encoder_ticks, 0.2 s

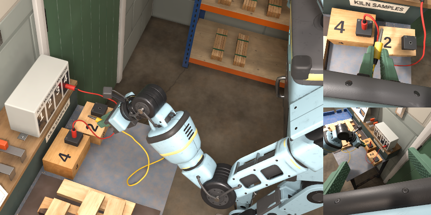R joints 106 49 -31 123 -86 87 8, 393 -160 565, 60 63 -50, 80 -49 34, 110. L joints 47 7 -16 103 13 -92 8, 592 165 159, 62 -15 -77, -22 -98 1, 13. Torso joints 485. Base. Camera 379 927 1132, 5 -66 -75, -98 -19 11
3255,2600,1695,3453,1064,3040,2142,110,2581,2125,1870,3223,2192,1000,2137,13,485,0,0,2048

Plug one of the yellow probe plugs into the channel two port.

3256,2599,1695,3453,1064,3040,2143,110,2654,2085,1855,3100,2114,1035,2197,0,484,0,0,2048
